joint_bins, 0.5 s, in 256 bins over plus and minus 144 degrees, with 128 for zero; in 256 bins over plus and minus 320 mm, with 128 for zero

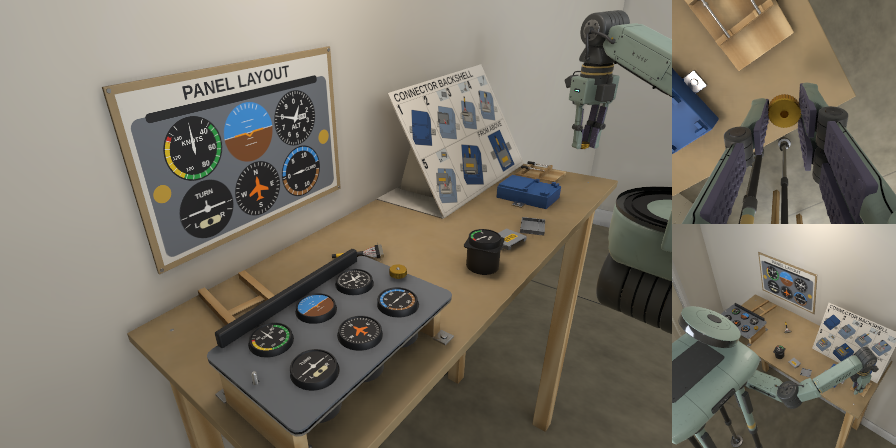R joints 98 109 -77 64 -78 109 3, 487 -536 112, 0 -1 -100, -55 -84 0, 24. Torso joints 564. Base. Camera 179 615 459, 64 -62 -45, -72 -69 -7

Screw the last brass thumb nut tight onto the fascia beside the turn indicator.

134 129 136 152 137 129 112 30 128 128 128 128
